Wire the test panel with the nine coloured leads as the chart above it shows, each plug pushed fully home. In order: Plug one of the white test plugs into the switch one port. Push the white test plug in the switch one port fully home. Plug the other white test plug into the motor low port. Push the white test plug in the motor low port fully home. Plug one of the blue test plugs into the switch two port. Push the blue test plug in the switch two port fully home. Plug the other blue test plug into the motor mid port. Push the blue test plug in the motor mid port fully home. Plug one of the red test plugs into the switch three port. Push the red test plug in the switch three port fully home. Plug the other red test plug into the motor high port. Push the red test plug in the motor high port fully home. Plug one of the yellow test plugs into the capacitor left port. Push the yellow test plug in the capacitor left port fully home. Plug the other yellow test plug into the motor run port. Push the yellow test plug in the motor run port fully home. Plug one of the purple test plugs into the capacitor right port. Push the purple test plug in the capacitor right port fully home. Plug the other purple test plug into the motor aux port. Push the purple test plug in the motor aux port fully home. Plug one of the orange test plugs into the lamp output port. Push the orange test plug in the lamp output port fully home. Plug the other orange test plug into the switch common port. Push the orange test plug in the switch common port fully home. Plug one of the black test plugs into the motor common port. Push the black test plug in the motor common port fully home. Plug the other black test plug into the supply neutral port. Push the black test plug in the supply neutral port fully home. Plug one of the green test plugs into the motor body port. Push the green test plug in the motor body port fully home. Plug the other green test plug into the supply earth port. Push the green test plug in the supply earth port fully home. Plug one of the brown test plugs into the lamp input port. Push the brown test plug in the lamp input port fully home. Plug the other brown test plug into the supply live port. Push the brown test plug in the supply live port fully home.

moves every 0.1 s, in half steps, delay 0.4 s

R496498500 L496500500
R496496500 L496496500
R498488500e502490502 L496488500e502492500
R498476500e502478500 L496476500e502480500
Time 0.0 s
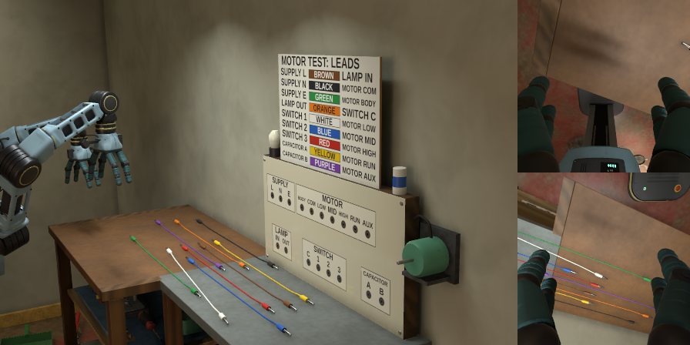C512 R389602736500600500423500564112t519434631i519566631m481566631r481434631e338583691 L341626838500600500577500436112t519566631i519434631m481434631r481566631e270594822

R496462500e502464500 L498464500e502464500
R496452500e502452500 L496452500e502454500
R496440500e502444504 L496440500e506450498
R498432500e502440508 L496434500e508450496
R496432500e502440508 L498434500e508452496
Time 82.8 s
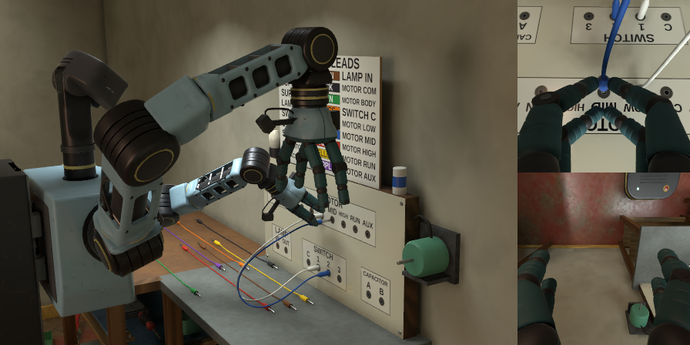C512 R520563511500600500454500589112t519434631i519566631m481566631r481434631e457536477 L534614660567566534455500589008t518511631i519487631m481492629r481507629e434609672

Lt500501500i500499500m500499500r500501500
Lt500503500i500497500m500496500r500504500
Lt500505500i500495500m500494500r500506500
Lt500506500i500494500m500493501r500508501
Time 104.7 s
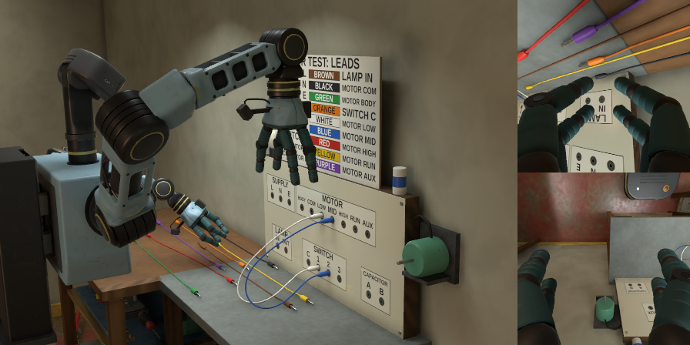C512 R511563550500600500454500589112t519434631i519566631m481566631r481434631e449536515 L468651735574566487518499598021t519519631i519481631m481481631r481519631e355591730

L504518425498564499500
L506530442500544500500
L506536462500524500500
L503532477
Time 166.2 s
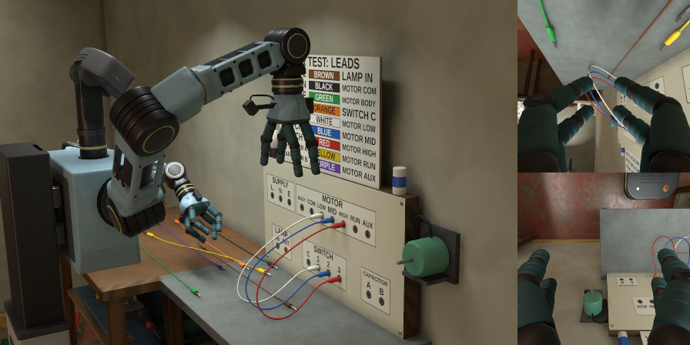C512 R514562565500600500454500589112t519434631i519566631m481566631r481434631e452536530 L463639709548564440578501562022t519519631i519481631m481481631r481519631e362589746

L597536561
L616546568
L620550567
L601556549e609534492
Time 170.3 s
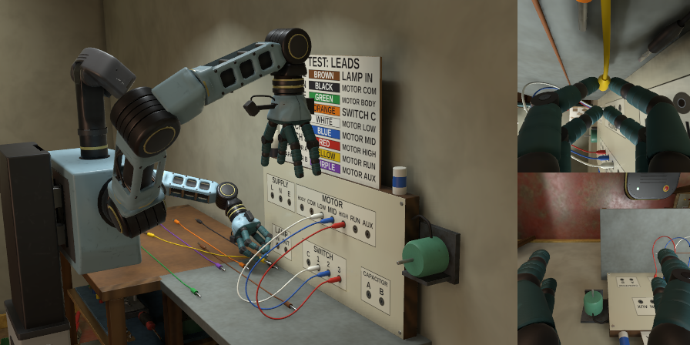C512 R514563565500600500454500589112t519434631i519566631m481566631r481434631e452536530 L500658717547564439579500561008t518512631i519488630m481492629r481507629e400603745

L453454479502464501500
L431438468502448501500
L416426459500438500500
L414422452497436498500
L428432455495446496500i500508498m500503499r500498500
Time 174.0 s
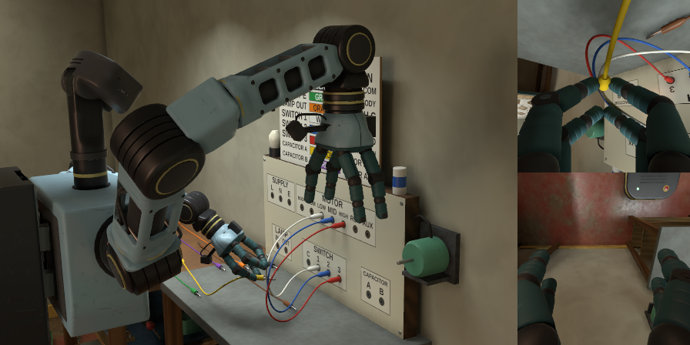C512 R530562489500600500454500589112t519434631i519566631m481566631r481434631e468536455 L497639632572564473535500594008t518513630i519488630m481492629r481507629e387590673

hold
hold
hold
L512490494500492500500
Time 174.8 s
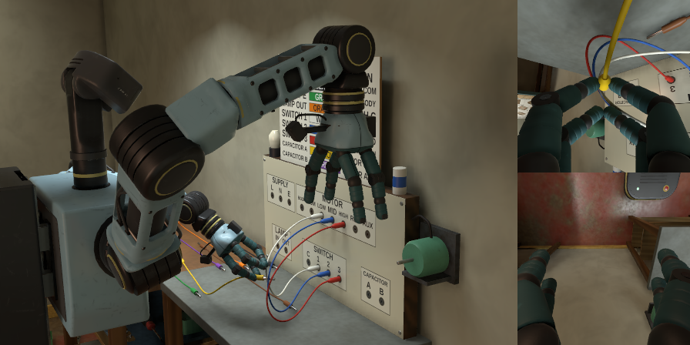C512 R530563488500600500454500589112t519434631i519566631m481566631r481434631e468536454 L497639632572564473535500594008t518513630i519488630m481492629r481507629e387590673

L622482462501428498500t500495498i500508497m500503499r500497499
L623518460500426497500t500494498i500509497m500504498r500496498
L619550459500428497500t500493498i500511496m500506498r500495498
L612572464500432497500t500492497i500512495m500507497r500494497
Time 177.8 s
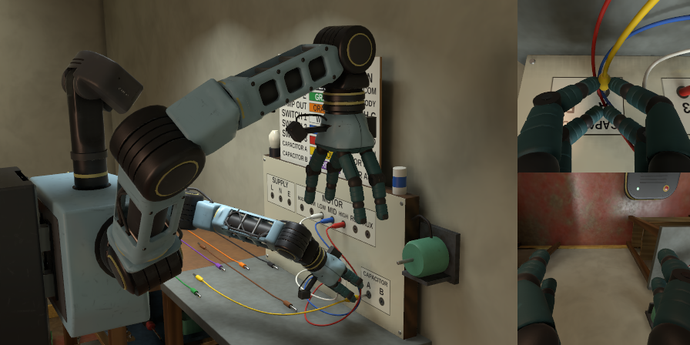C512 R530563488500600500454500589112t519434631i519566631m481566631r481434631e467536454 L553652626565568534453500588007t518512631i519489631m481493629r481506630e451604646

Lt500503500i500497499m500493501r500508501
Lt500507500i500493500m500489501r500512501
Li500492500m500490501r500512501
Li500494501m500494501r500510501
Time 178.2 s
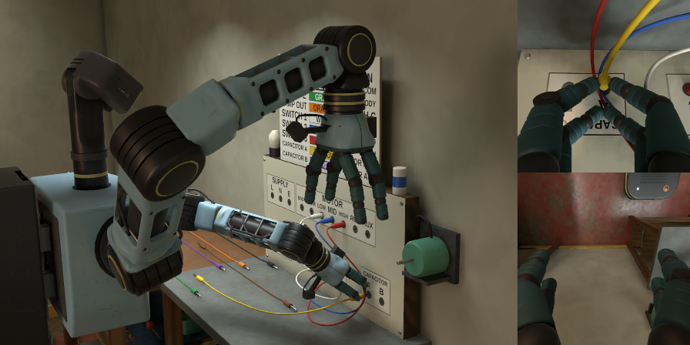C512 R530563488500600500454500589112t519434631i519566631m481566631r481434631e467536454 L555652628567565536453500589007t518512631i519489631m481493629r481506630e452605645

Lr500507501
Lr500505501
hold
hold
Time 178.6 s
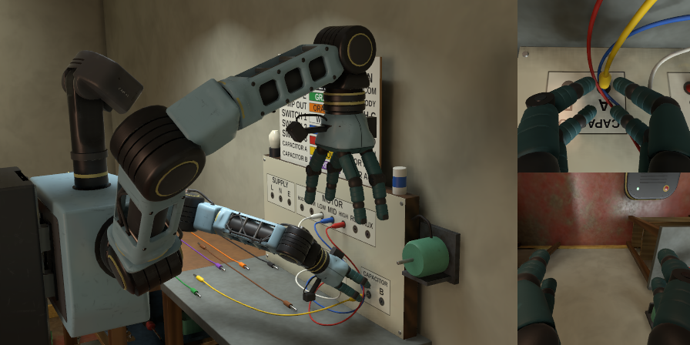C512 R530563488500600500454500589112t519434631i519566631m481566631r481434631e467536454 L556652628569563536453500589020t518518631i519482631m481483630r481517630e452605645

L496498502500500497500
L494500501504500491500r500501500
L491502498509500482500r500500501
L486508495513500472500
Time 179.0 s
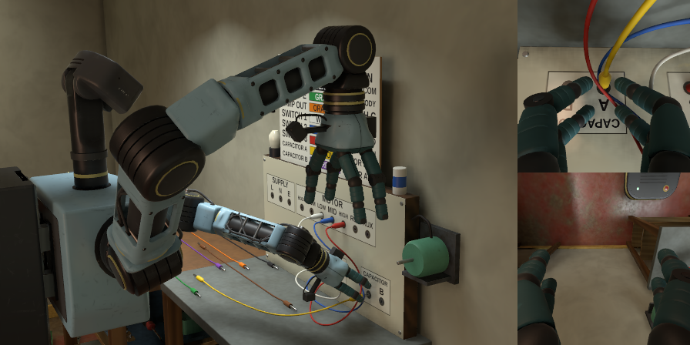C512 R530563488500600500454500589112t519434631i519566631m481566631r481434631e467536454 L556652628569563536453500589022t518519631i519481631m481482631r481521631e452605645

L480510493516502469500r500499500
L480508490517502468500r500499500
L482506491514502471500r500498499e489520502
L488502493508500479500
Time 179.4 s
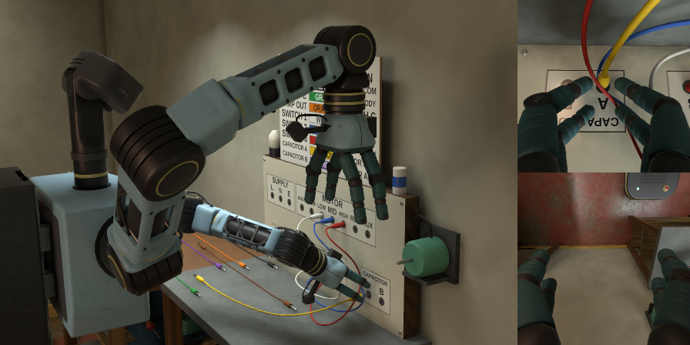C512 R530563488500600500454500589112t519434631i519566631m481566631r481434631e467536454 L555652628572558538453500588022t518519631i519481631m481481631r481521631e451606646

L492500497506500489500
hold
L497500500501500498500
hold
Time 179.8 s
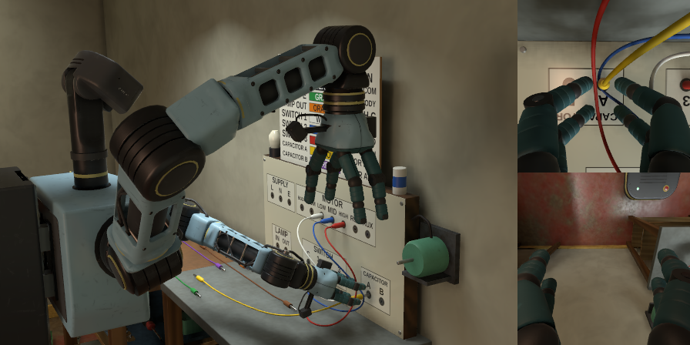C512 R530563488500600500454500589112t519434631i519566631m481566631r481434631e467536454 L553653626581541542454500589022t518519631i519481631m481481631r481520631e448610647

hold
L496498502
hold
hold
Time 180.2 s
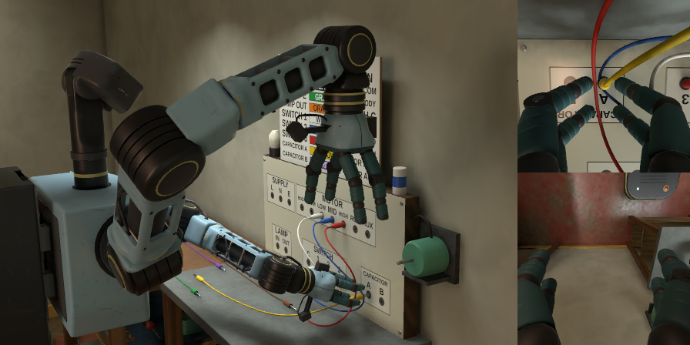C512 R530563488500600500454500589112t519434631i519566631m481566631r481434631e467536454 L552653626582538543454500589022t518519631i519481631m481481631r481519631e448611646

L492498501503500492500t500495500i500505500m500505500r500496500
L486498499508500486500
L485500496509500482500i500505500m500505500r500496500
L490500497509500482500t500495500i500506500m500505500r500496500
L491500498506500485500i500506500m500505500r500496501
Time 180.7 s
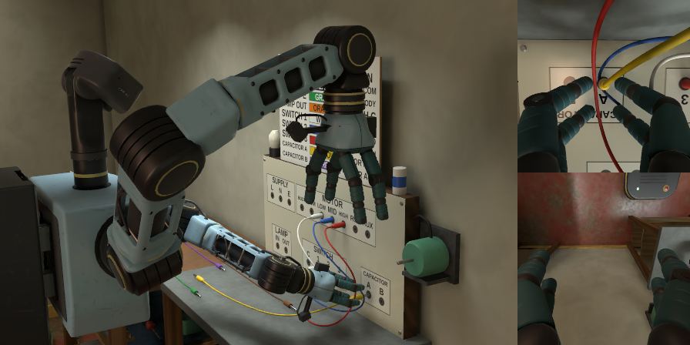C512 R530563488500600500454500589112t519434631i519566631m481566631r481434631e467536454 L552653626582537543454500589022t518519631i519481631m481482631r481519631e448611647

L494500498507500488500t500495500i500506500m500505500r500496501
L496500499506500489500t501500500i500506499m500505500r500496500
Lt500501500i500506500m500505500r500495500
Li500506500m500505500r500494500
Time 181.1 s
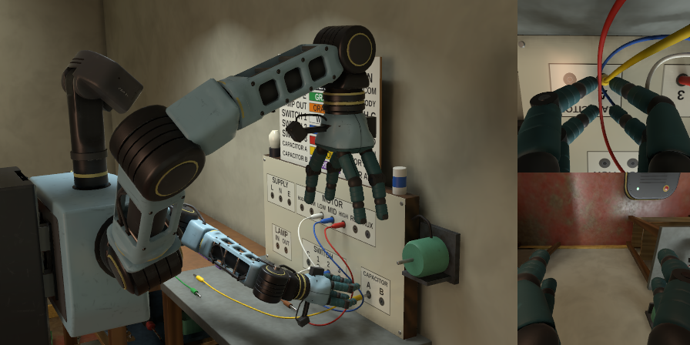C512 R530563488500600500454500589112t519434631i519566631m481566631r481434631e467536454 L551653626585528544454500589010t518512631i519487631m481488631r481514631e447613647

Li500501500m500505500
L498498503501500498500i500500499m500506500r500494500
Lm500507499r500493499
Lt500496498i500509496m500508496r500491496
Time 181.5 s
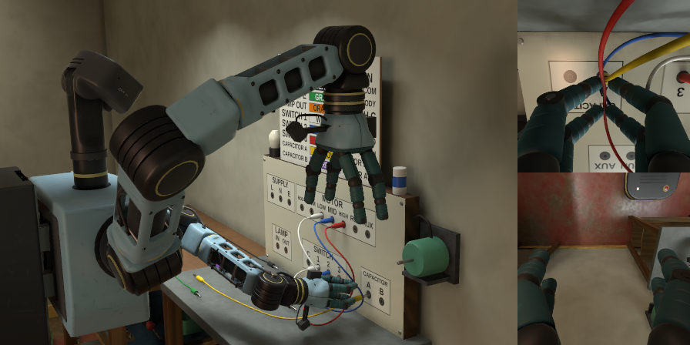C512 R530563488500600500454500589112t519434631i519566631m481566631r481434631e467536454 L550653625587522545454500589005t519512631i519491632m481493631r481509631e446615646

Lt500493498i500512496m500511494r500488494
Li500512496
hold
L499498502
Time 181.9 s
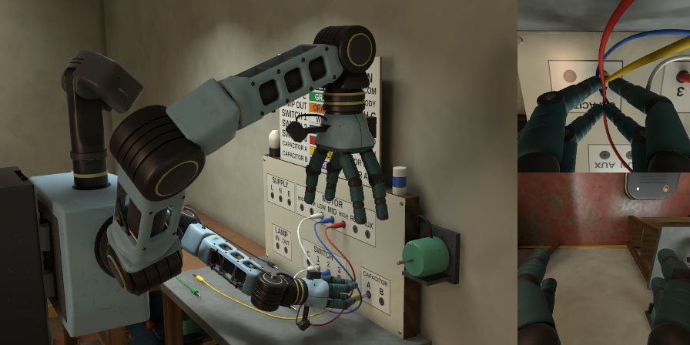C512 R530563488500600500454500589112t519434631i519566631m481566631r481434631e467536454 L550653626587521545454500589005t518512631i519491632m481494633r481508633e446615646

L503498502m500512495
L509496504
L512496507
L518496509
L519500512
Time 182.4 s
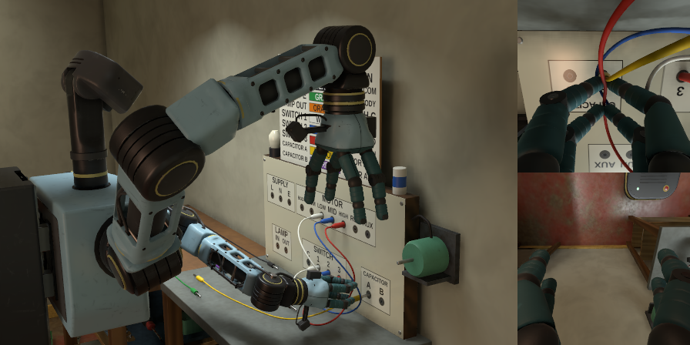C512 R530563488500600500454500589112t519434631i519566631m481566631r481434631e467536454 L550653625587521545454500589002t518511631i519493632m481494632r481507632e446615646

L520502513
L519504512t501494498i500511495m500513494r500487494
L516504512t501493497i500512494m500514493r500486493
L518504513i500513494m500515492r500484492
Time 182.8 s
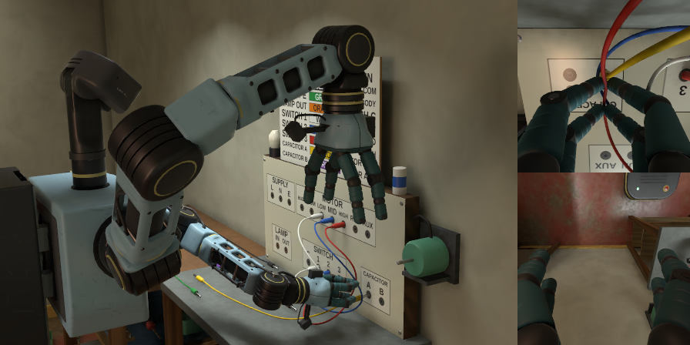C512 R530563488500600500454500589112t519434631i519566631m481566631r481434631e468536454 L551652626587521545454499589000t518510631i519494631m481494632r481507632e447615645

L519504514t500492496i500514493m500516491r500483491
L521506516t500491497i500515493m500518491r500482491
L518506513t500490496i500516492m500518490r500481490
Li500517491m500519489r500480489
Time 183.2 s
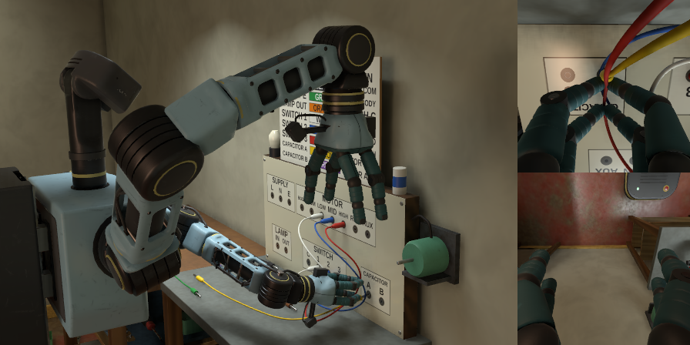C512 R530563488500600500454500589112t519434631i519566631m481566631r481434631e468536455 L554652627587521545454499589000t518510631i519494631m481494632r481507632e448614644

L504508508i500516492m500518490r500481490
L496508502t501497498i500506496m500508494r500491494
L490508500t501505500i500493499m500493498r500505498
L488508499t501509501i500487500m500486499r500512499
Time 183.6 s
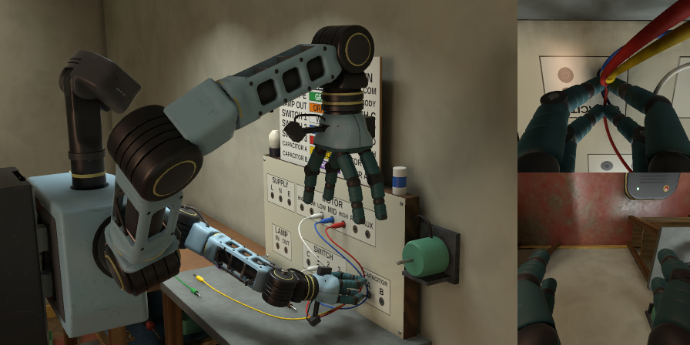C512 R529563488500600500454500589112t519434631i519566631m481566631r481434631e468536454 L557651628587521545454499589000t518510630i519495631m481495632r481507632e449614643

L488506499t500509501i500486501m500486500r500513500
Lt500507501i500488501m500490501
Lt500502500i500495500m500496500r500504500
Li500499500m500499500
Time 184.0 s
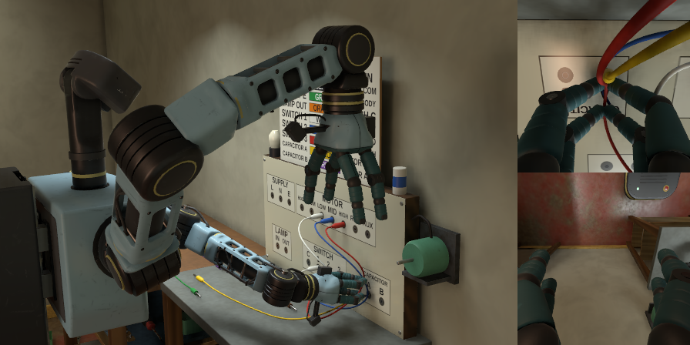C512 R530563488500600500454500589112t519434631i519566631m481566631r481434631e468536455 L556651628587521545454500589002t518511630i519493630m481493631r481507631e449614643

Li500502500
hold
L497500500
L494498498495500506500e504488505
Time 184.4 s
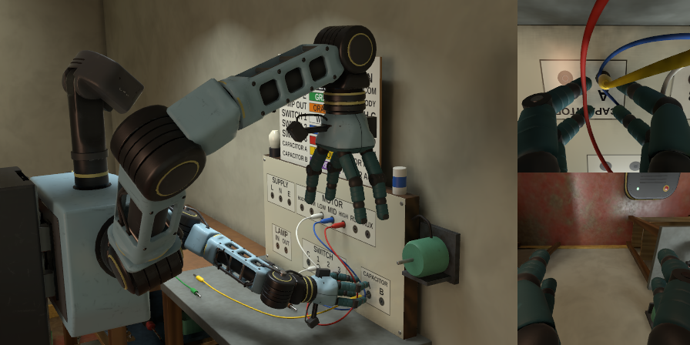C512 R530563488500600500454500589112t519434631i519566631m481566631r481434631e467536454 L555652628587521545454499589025t519520631i519479631m481481631r481519631e448615644

L491498496491500516500
L488498496489500522500
L486498495486500525500
L488500496490500520500
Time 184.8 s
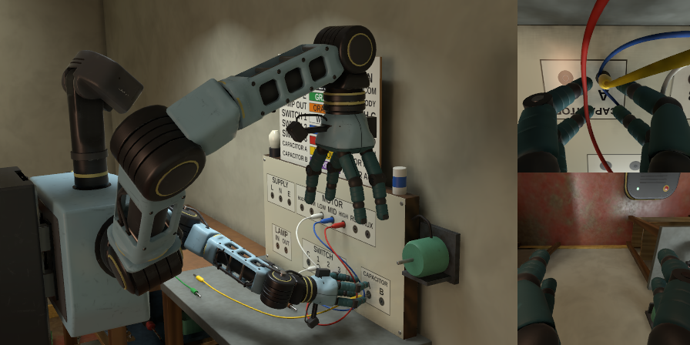C512 R530563488500600500454500589112t519434631i519566631m481566631r481434631e467536454 L555652628587521545454499589023t519520631i519480631m481481631r481518631e448615644

hold
hold
hold
hold
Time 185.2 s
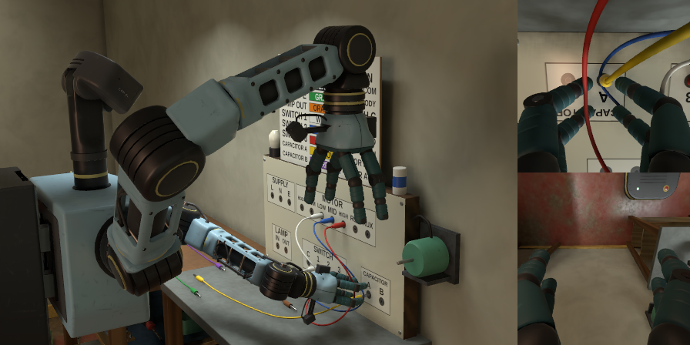C512 R530563488500600500454500589112t519434631i519566631m481566631r481434631e467536454 L554653627584532544454500589023t519520631i519481631m481481631r481518631e448612646

L487502500501500496500
L478506499503500492500t500495500i500505500m500504500r500496500
L478506499504500491500
L484504498506500489500t500495500i500505500m500504500
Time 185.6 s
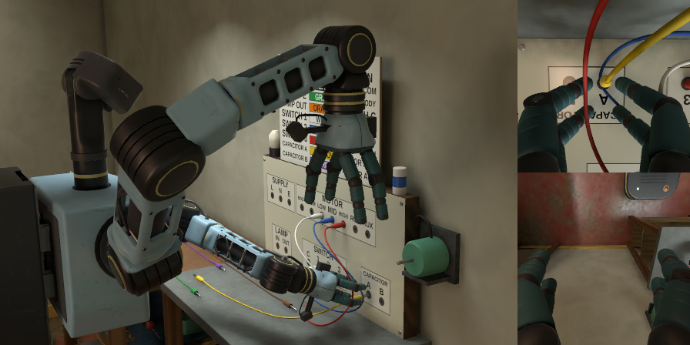C512 R530563488500600500454500589112t519434631i519566631m481566631r481434631e467536454 L553653626582537543454500589023t519520631i519481631m481481631r481518631e448611646

L491502498507500488500t500495500i500505500m500504500r500497500
L493502500508500486500t500495500i500505500m500504500r500497501
L496500499506500485500t500495500i500505500m500504500r500497501
L494500498505500486500t500495500i500505500m500504500r500496500
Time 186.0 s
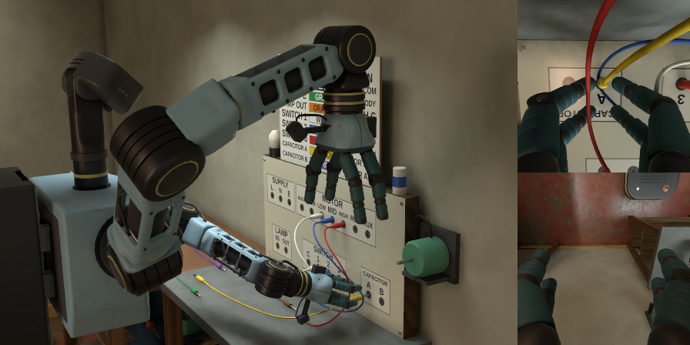C512 R530563488500600500454500589112t519434631i519566631m481566631r481434631e467536454 L551653626584534543454500589015t519515631i519484631m481484631r481515630e447612647

L496500499504500491500t500501500i500500499m500504500r500495500
L496500499503500492500t500501500i500500499m500504500r500495500
Lm500504500r500495500
Lm500504500r500495500
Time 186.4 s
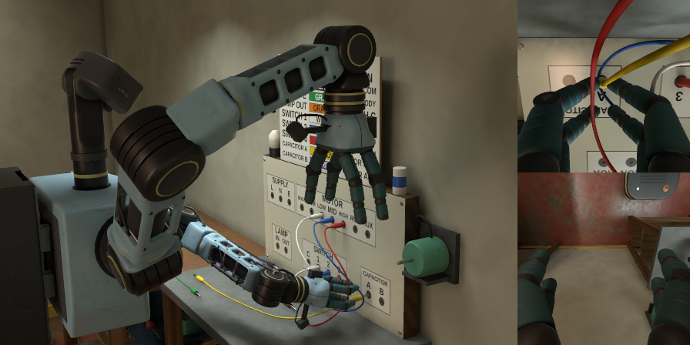C512 R530563488500600500454500589112t519434631i519566631m481566631r481434631e467536454 L550654626586526545454500589006t519510631i519488632m481488631r481512631e446614647

Lm500504500r500495500
Lm500505500r500494500
Lm500506499
Lm500507499
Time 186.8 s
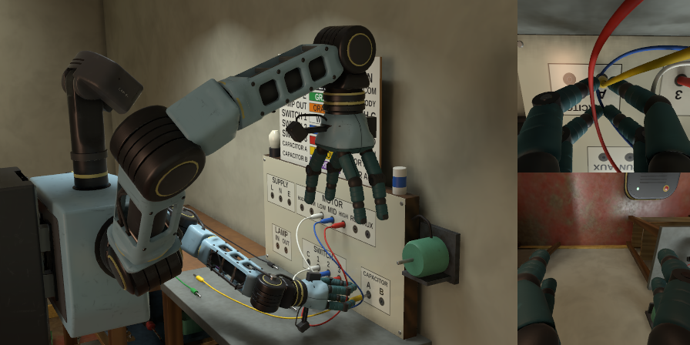C512 R530563488500600500454500589112t519434631i519566631m481566631r481434631e467536454 L550654626587521545454500589007t519511631i519488631m481492631r481507631e446615646

Lt500494497i500507497m500510495r500489494
Lt500484492i500522489m500525485r500474484
Lt500487494i500519491m500521487r500478486
Lt500497498i500507496m500508494r500492494
Lt500507500i500495500m500493498r500509498
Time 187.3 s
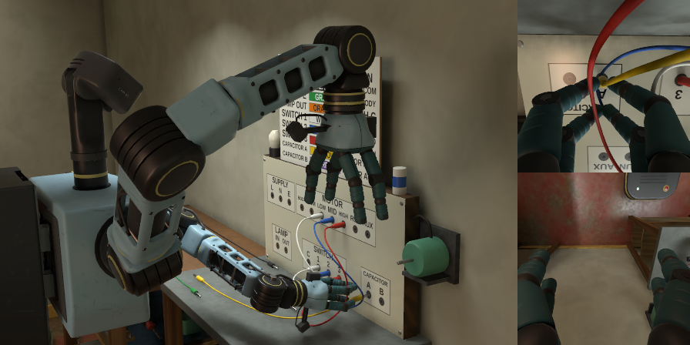C512 R530563488500600500454500589112t519434631i519566631m481566631r481434631e467536454 L550654626587521545454500589007t519511631i519488631m481493633r481505633e446615646

Lt500511501i500491501m500487499r500515499
Lt500511501i500489501
Lt500506501i500493501m500492501
Li500497501
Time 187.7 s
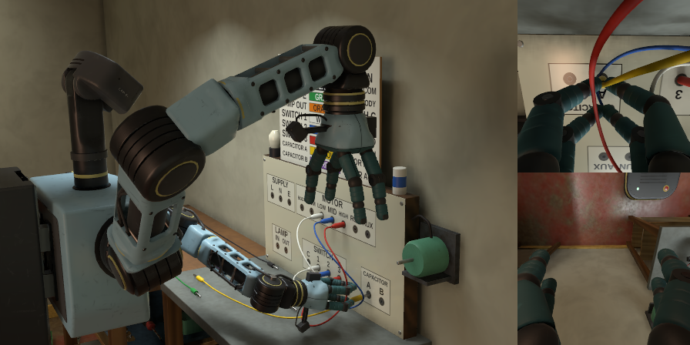C512 R530563488500600500454500589112t519434631i519566631m481566631r481434631e467536454 L550654626587521545454500589002t519508630i519490630m481493631r481504632e446615646

hold
Lt500499500
hold
hold
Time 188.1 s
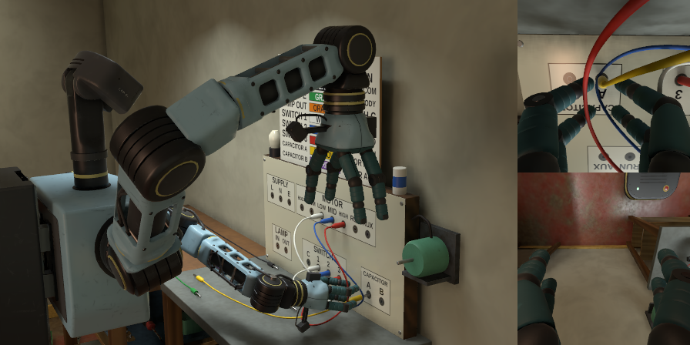C512 R530563488500600500454500589112t519434631i519566631m481566631r481434631e467536454 L550654626587521545454500589022t519520631i519481631m481482631r481518631e446615646

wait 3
L493498500
L487496498
L473488490499500504500
L460478483496500509500
L447458480492500517500e486472532
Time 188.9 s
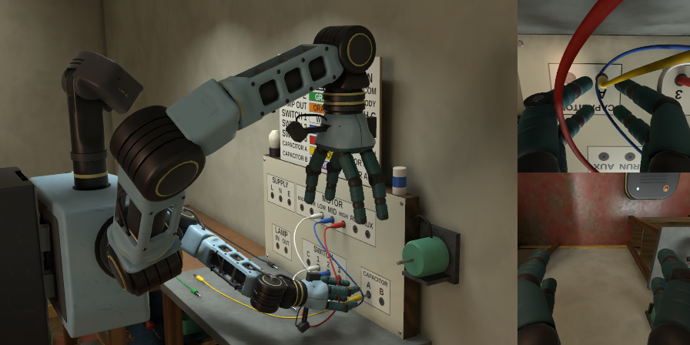C512 R530563488500600500454500589112t519434631i519566631m481566631r481434631e467536454 L550654626587521545454500589022t519519631i519480631m481481631r481519631e446615646

L440438483488498523500
L440414497488496523500
L443394512490494520500
L448378529493492512500
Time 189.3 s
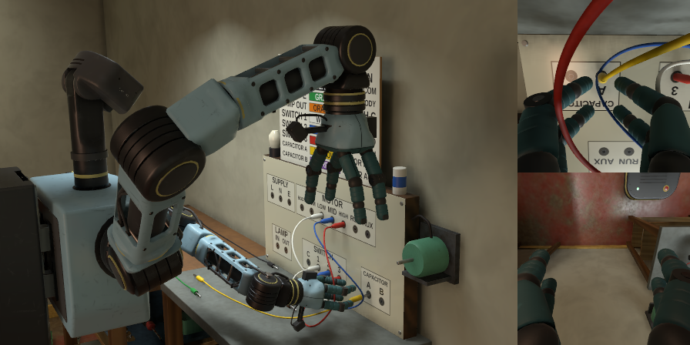C512 R530563488500600500454500589112t519434631i519566631m481566631r481434631e467536454 L546652624586523545454500589022t519519631i519480631m481481631r481519631e445615648

L451370541496490509500e476438542
L449372551497488508500e473436540
L443380559495486506500
L430404573495482506500
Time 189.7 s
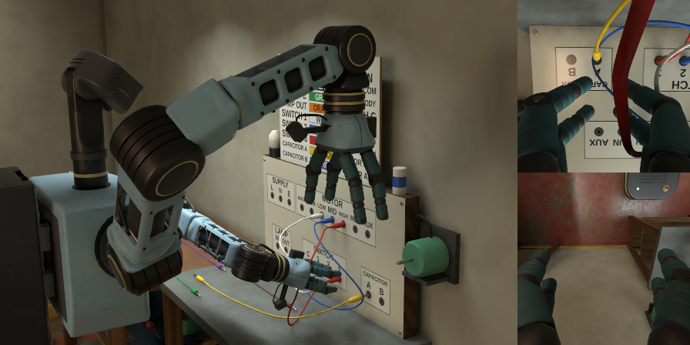C512 R530563488500600500454500589112t519434631i519566631m481566631r481434631e467536454 L537640623582537544453500588022t519519631i519480631m481481631r481519631e441608655

L419428587495478506500
L408456598496476509500
L402476606493474510500
L398488611493474510500e394478538
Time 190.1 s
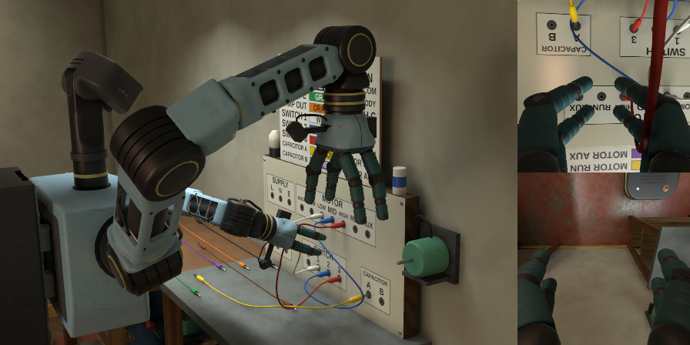C512 R530563488500600500454500589112t519434631i519566631m481566631r481434631e468536454 L529620630577542547448500585022t519519631i519480631m481481631r481519631e436598662

L396494612492474511500
L394494613492474511500
L394494613490472510500
L396494612491472508500
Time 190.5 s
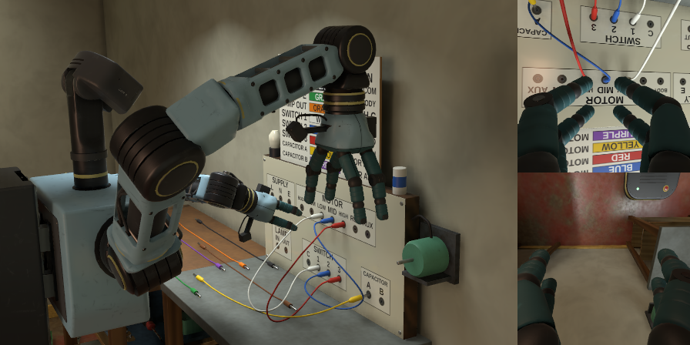C512 R530563488500600500454500589112t519434631i519566631m481566631r481434631e468536454 L515611645569547555438500578022t519519631i519480631m481481631r481519631e423594669

L396494612491472508500
L396494612491474508500
L396494612490474507500
L399494607490476507500
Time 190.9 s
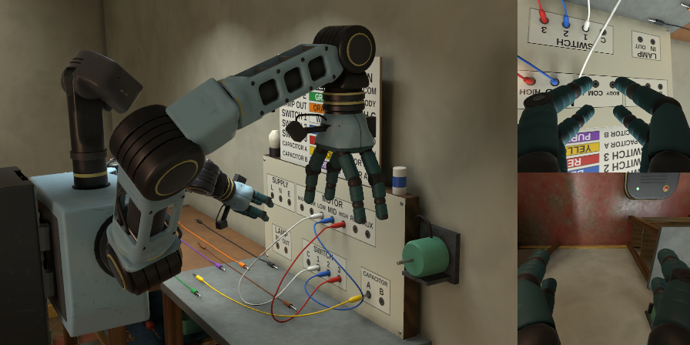C512 R530563488500600500454500589112t519434631i519566631m481566631r481434631e468536454 L498610664558553561428500569022t519519631i519480631m481481631r481519631e403590674

L406496597490476507500
L425496576494482505500
L447496553495486504500
L470496530
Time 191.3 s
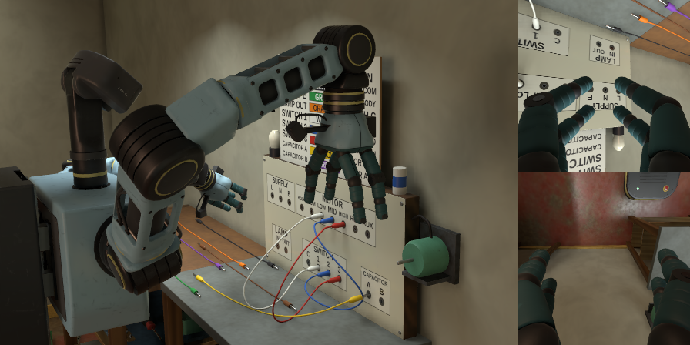C512 R530563488500600500454500589112t519434631i519566631m481566631r481434631e468536454 L480610683546559566418500558022t519519631i519480631m481481631r481519631e383586672

hold
hold
hold
hold
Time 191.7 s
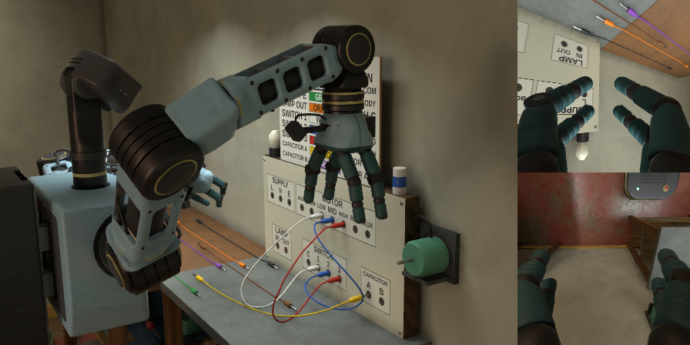C512 R530563489500600500454500589112t519434631i519566631m481566631r481434631e468536454 L467609697537564567412500548022t519519631i519480631m481481631r481519631e371583668

hold
hold
hold
L500500497
